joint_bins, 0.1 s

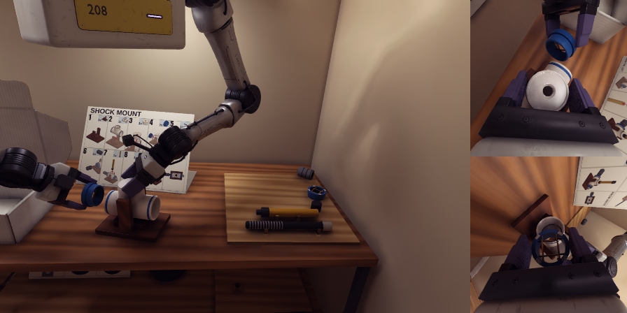R joints -46 41 -53 110 11 -8 23, -81 -87 116, 13 74 -66, -41 65 64, 65. L joints 1 37 -87 117 40 -40 129, 3 4 147, -36 -68 -64, -88 47 0, 70. Torso joints 735. Base. Camera 658 -336 539, -58 71 -39, 76 65 6

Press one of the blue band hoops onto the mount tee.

131 124 126 121 128 130 127 150 128 128 128 128 128 128 128 164 128 128 128 128
